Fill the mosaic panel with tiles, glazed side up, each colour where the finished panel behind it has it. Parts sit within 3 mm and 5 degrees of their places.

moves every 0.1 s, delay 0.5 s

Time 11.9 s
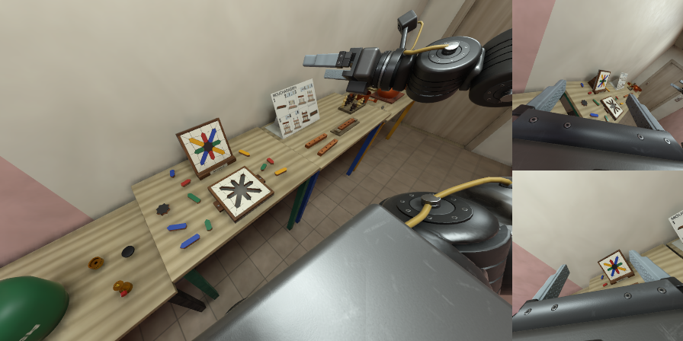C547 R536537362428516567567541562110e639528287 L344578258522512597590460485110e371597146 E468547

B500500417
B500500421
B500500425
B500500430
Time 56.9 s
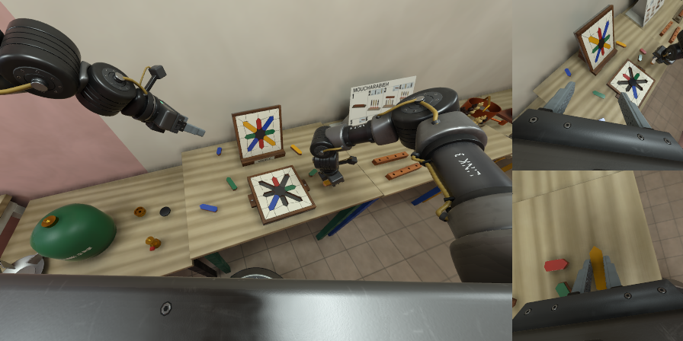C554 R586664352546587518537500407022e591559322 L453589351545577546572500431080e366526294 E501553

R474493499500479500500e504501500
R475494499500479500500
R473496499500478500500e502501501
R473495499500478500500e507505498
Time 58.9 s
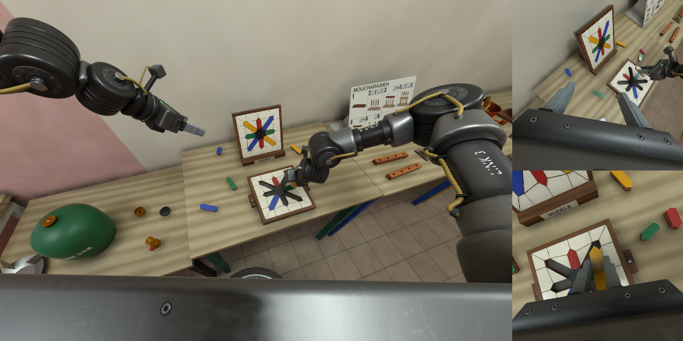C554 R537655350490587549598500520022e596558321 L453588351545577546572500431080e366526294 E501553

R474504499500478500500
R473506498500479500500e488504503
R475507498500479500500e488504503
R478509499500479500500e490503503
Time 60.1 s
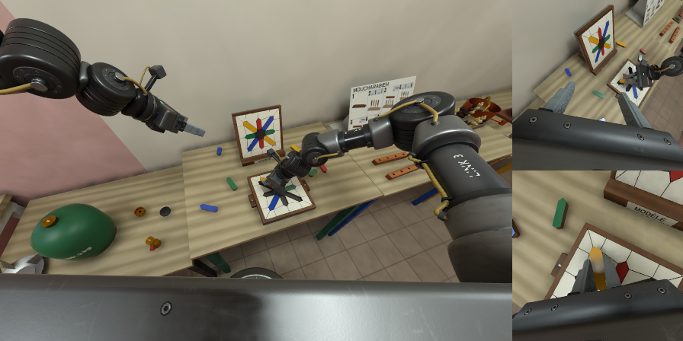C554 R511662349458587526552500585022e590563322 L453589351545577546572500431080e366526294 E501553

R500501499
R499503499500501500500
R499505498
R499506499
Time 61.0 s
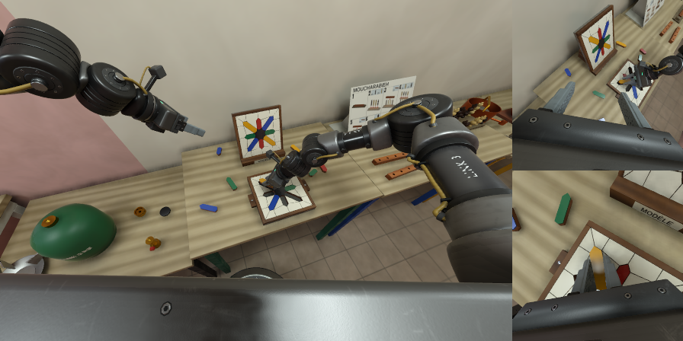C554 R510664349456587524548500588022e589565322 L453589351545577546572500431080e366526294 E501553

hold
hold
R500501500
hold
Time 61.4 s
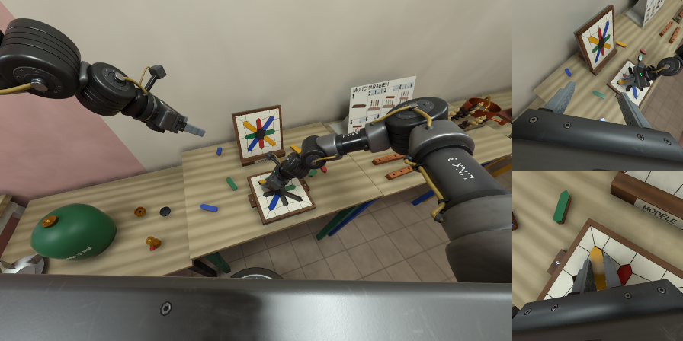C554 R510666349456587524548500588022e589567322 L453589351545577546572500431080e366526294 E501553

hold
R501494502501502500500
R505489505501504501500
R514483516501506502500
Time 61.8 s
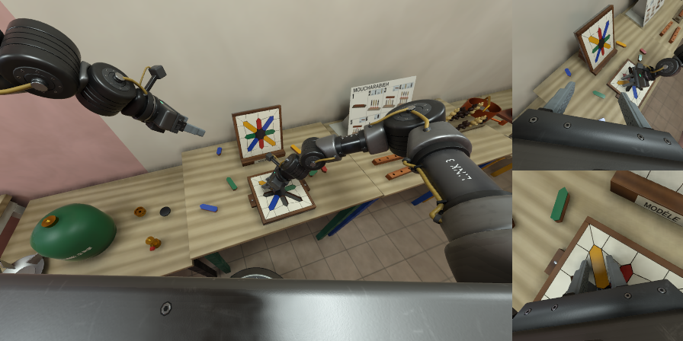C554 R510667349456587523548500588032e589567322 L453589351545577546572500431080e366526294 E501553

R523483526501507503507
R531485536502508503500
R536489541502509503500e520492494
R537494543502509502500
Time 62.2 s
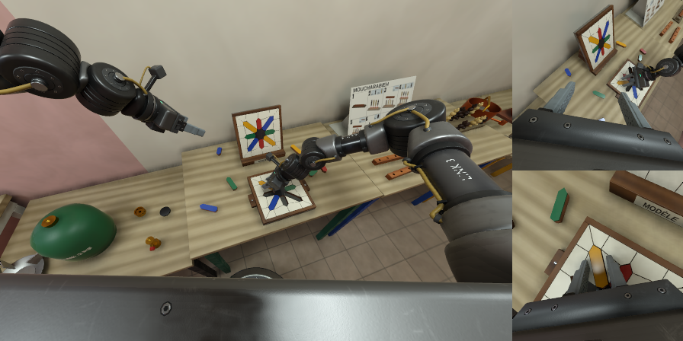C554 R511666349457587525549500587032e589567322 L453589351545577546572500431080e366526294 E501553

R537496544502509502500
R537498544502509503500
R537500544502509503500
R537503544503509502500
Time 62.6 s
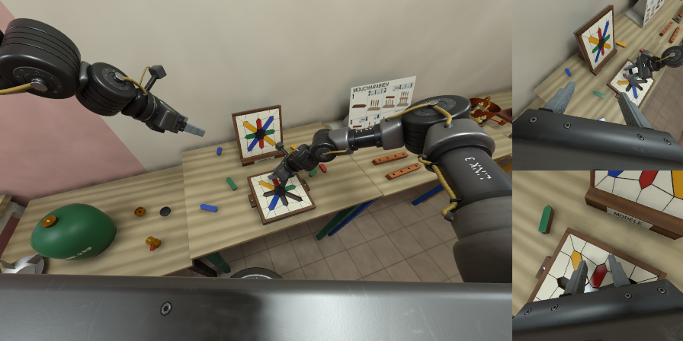C554 R521660361456584531558500581039e598563320 L453589351545577546572500431080e366526294 E501553

R536504545503508502500
R535506545503508502500
R534507545503509502500
R529511540503509502500
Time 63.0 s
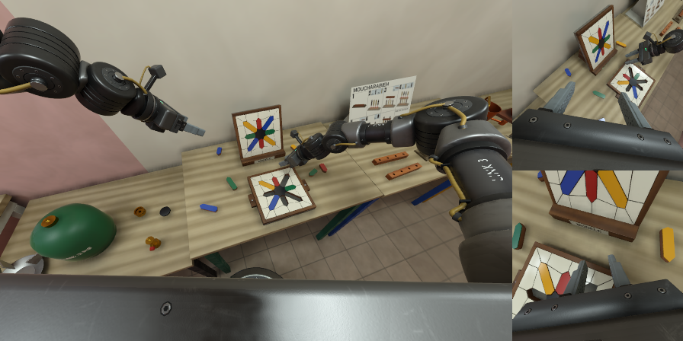C554 R534659376457582537566500575039e602563318 L453588351545577546572500431080e367526294 E501553

R524513535503509502500
R514513525502508502500
R506510515502507501500
R500506507
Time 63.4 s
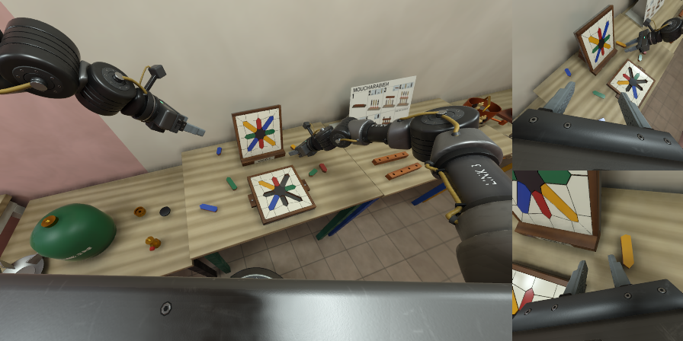C554 R548660393459580545574500567039e602568317 L453588351545577546572500431080e366526294 E501553

hold
R500500500
hold
hold
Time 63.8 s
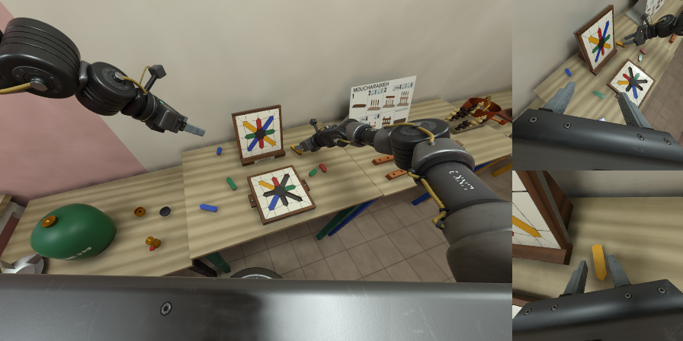C554 R556665405463577551581501559039e596576318 L453588351544577546572500431080e366526294 E501553

R497505501
R494510503
R493513502500499501500
R496512502
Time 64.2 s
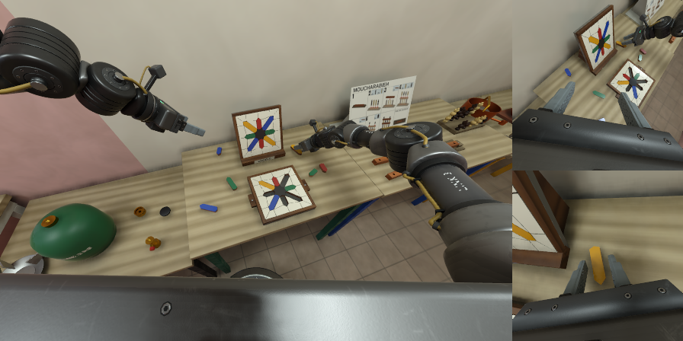C554 R556666406464577553582500557039e595578318 L453588351545577546572500431080e366526294 E501553

hold
hold
hold
R500500500500500500474
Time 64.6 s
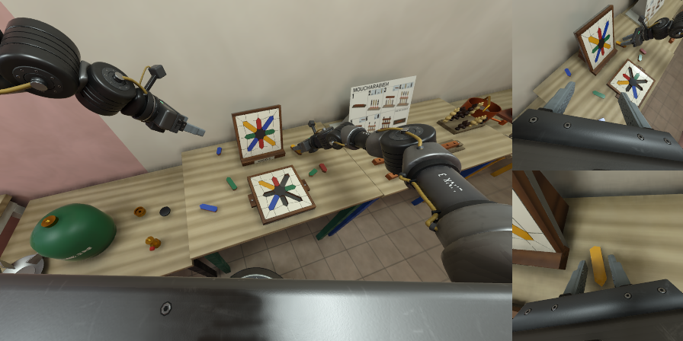C554 R555668407464577553582500557039e593580318 L453588351545577546572500431080e366526294 E501553

hold
hold
hold
hold
hold
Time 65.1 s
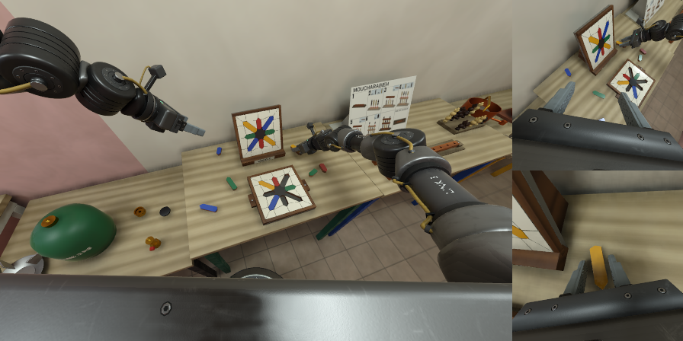C554 R554671407463576553582501557039e590583318 L453588351545577546572500431080e366526294 E501553

R500494498
R499487495
R497476484500497500500
R495471471500493500500
R492471456500491500500e543462491
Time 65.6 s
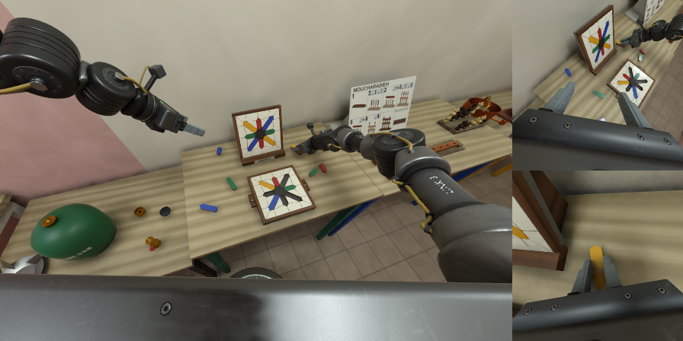C554 R554671408463576553582501557022e590583318 L453588351545577546572500431080e366526294 E501553

R490477447500490500500
R489484442500490500500
R488489440499490500500
R488493440499490501500e531495482
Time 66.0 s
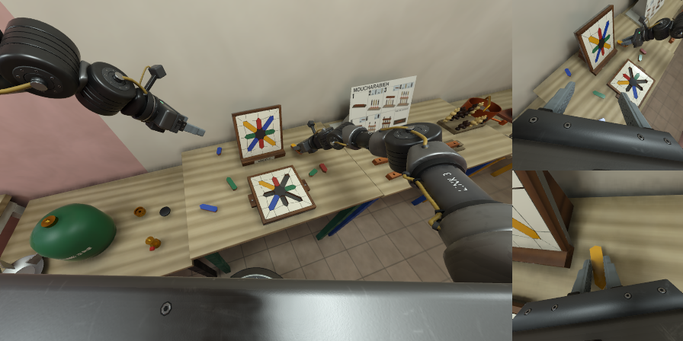C554 R553664402461576552580500560022e599575317 L453589351545577546572499431080e366526294 E501553

R488496439499489501500e530500480
R488498438500489501500
R488500439500490500500
R488504439499490500500
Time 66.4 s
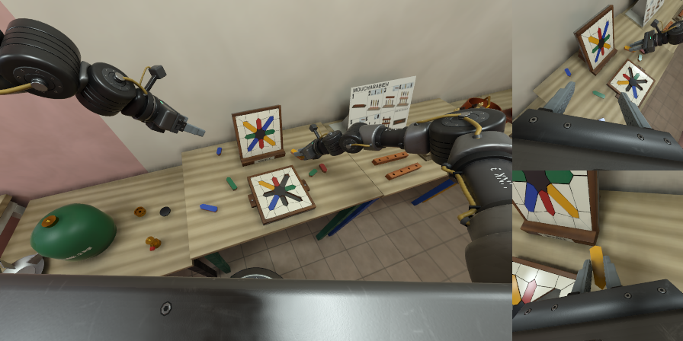C554 R550657384456576547573499568022e610567313 L453589351545577546572500431080e366526294 E501553

R488508441499490500500
R489511446499490500500
R491514454500490500500e510519487
R494514469500491500500
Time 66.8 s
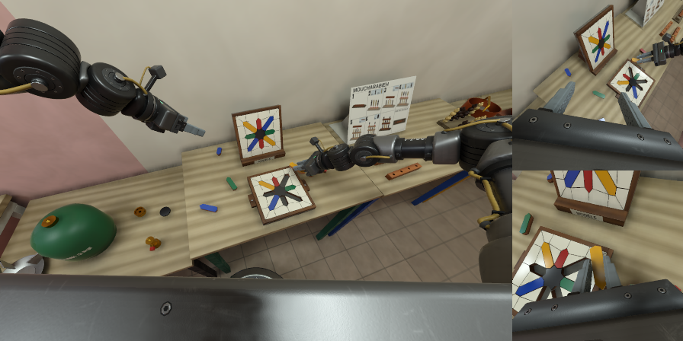C554 R544656358449576540562500578022e623565305 L453589351545577546572500431080e366526294 E501553

R497513483500493501500
R498507494
hold
hold
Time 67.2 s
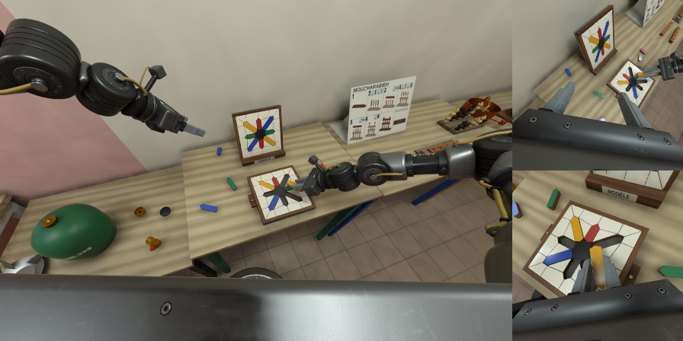C554 R541659340445577534553500585022e627568301 L453589351545577546572500431080e366526294 E501553

hold
hold
R500502500
R500505501500500499500
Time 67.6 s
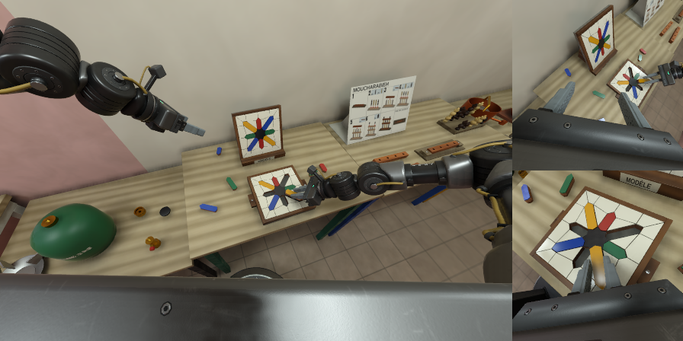C554 R539663333442576529546501589022e629573298 L453588351545577546572500431080e366526294 E501553

R499506501
R500505500
R500505499
R500505500
R500505500
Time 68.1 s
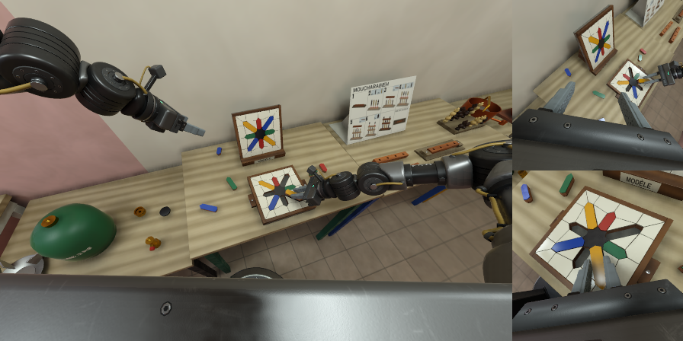C554 R539663333443576529546501589022e628573298 L453588351545577546572500431080e366526294 E501553

R500505500500500500510
hold
hold
R500500500
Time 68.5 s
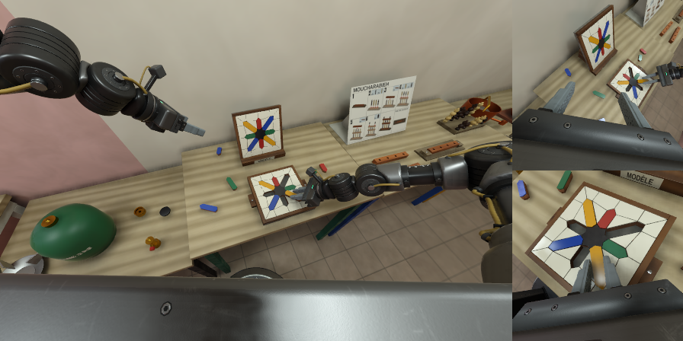C554 R539666333443577529546500589022e628575299 L453588351545577546572500431080e366526294 E501553

hold
hold
hold
hold
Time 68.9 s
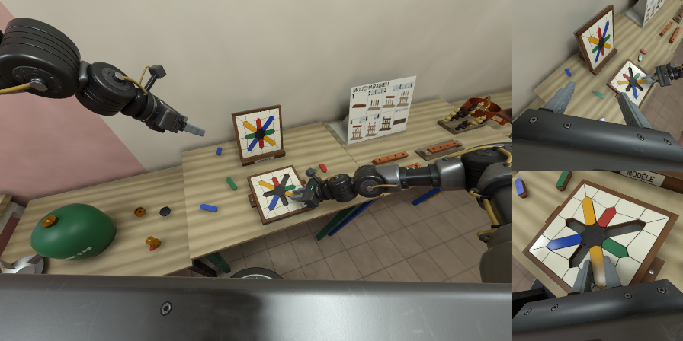C554 R539667333443577529546501589028e628576299 L453588351545577546572500431080e366526294 E501553

hold
R501494501500503500500
R505489504500507500500
R515483513500512500500
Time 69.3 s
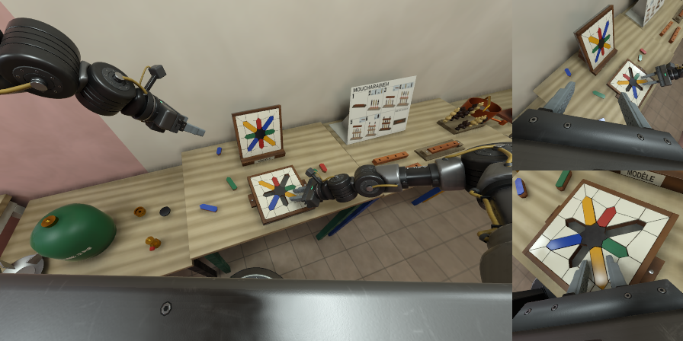C554 R539667334443577529546500589032e628575299 L453588351545577546572500431080e366526294 E501553

R526482521500515499507
R536484530500517499500
R541490534499518500500
R543495537499518500500
R543498537500518499500e507493494
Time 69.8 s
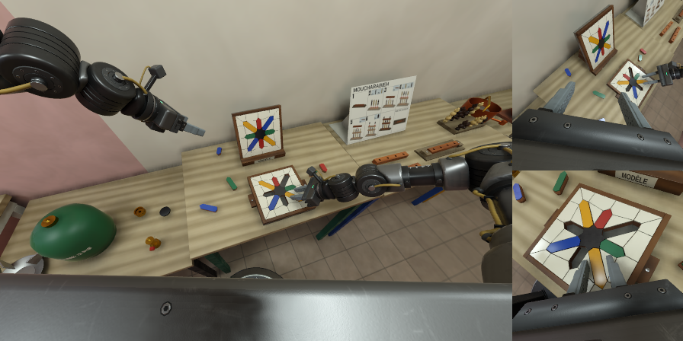C554 R541663335446577534553500585032e629574297 L453589351545577546572500431080e366526294 E501553

R543501537500518499500e503494498
R543503537500518499500
R543505538499518500500
R540508537499518499500
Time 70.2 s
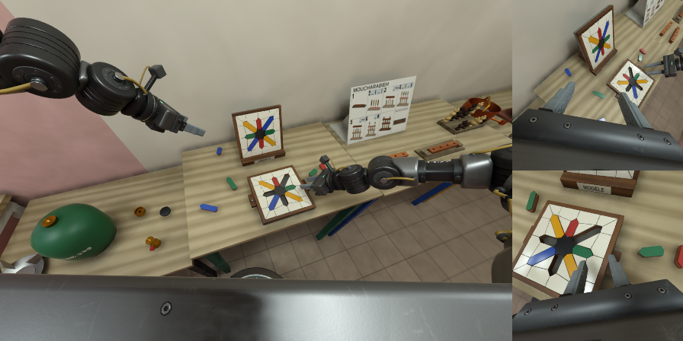C554 R554659346454577543569501572039e633570294 L453588351545577546572500431080e366526294 E501553

R535512535500518499500
R528514531500517499500
R518514522500515500500
R510511514500512500500
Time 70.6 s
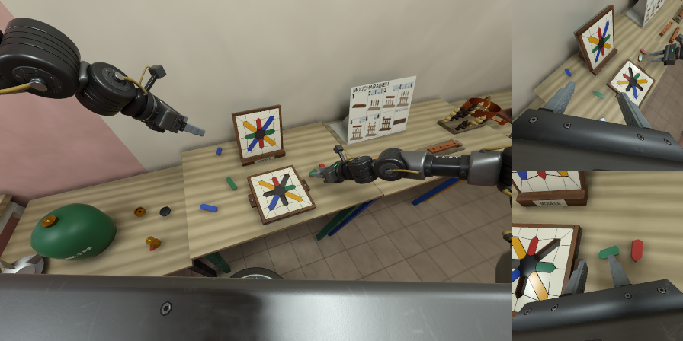C554 R572660362467578553586501552039e635568293 L453589351545577546572500431080e366526294 E501553

R503506506500508499500
hold
hold
R499500499
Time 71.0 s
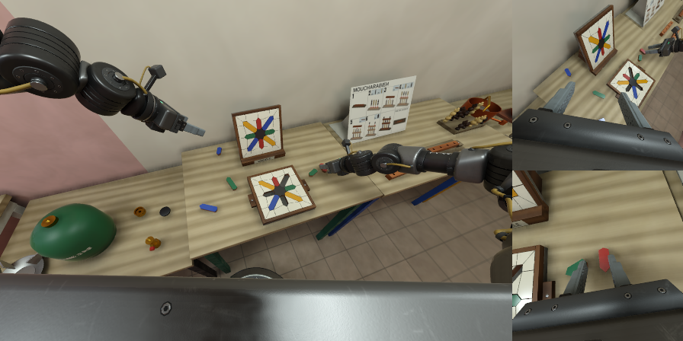C554 R584665374480579558595501531039e632572295 L453589351545577546572500431080e366526294 E501553

hold
hold
R498505502500499501500
R496510503500498501500
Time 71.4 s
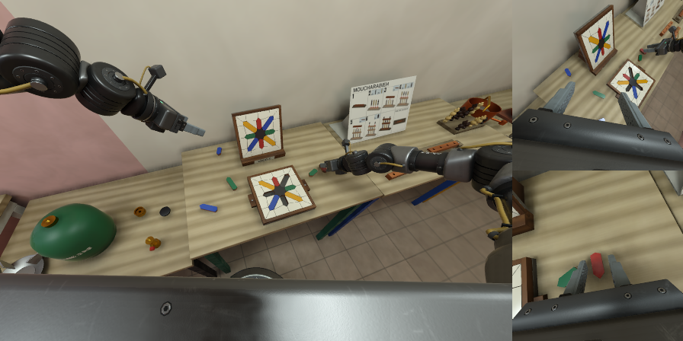C554 R585666375485579560597500525039e630573297 L453588351545577546572500431080e366526294 E501553

R496513503
R498512502500498500500
R499507501
R500503500
hold
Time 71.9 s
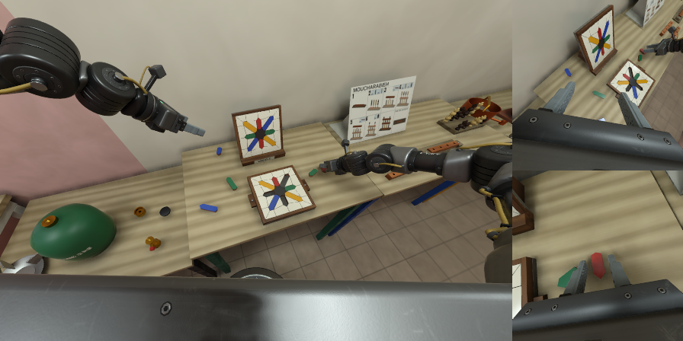C554 R584668376484579559597501526039e629574297 L453588351545577546572500431080e366526294 E501553

R500500500500500500474
hold
hold
hold
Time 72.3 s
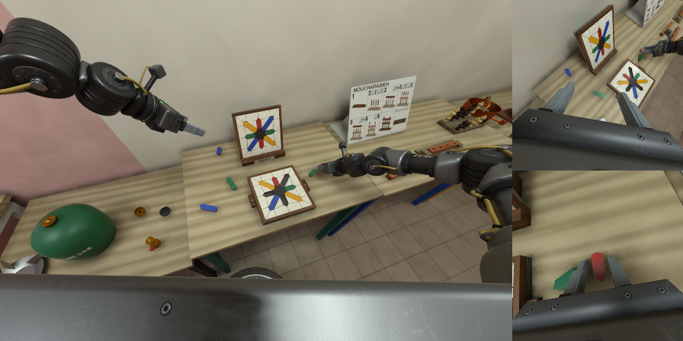C554 R583671376483579559596501528039e628576298 L453589351545577546572500431080e366526294 E501553

hold
hold
hold
hold
R499494499
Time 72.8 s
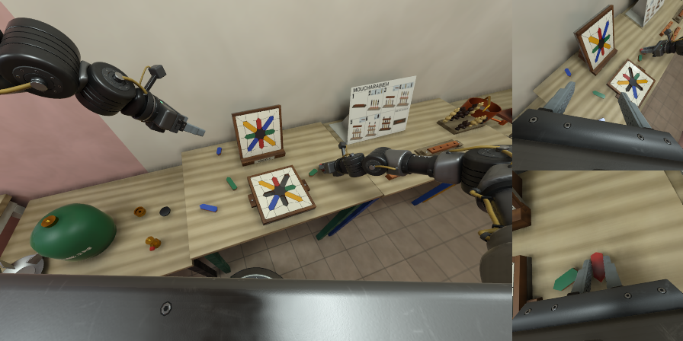C554 R583671376482579559596501528022e628576298 L453588351545577546572500431080e366526294 E501553

R497487497
R489477490e506485499
R480471481e508480498
R469472472
R462477467500499500500
R457484464
R457489463
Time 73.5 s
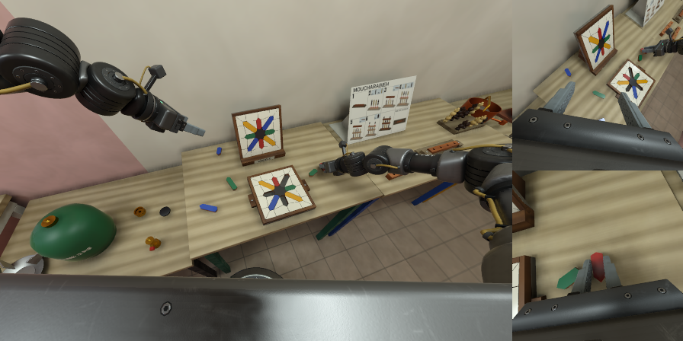C554 R582667375482579559596501527022e629574297 L453589351545577546572500431080e366526294 E501553

R457493462500499500500
R456496461e481504516
R456499461e475506520
R456501461499499500500e468508523
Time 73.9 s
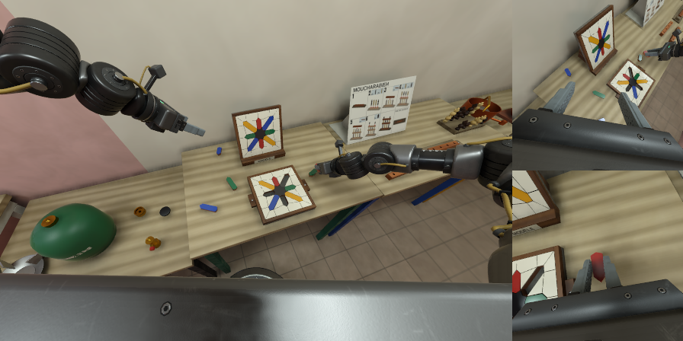C554 R571658365482579559596500528022e631569297 L453588351545577546572500431080e366526294 E501553

R456505461e463514524
R457507463e455515526
R461511466500499500500e452516523
R468513472
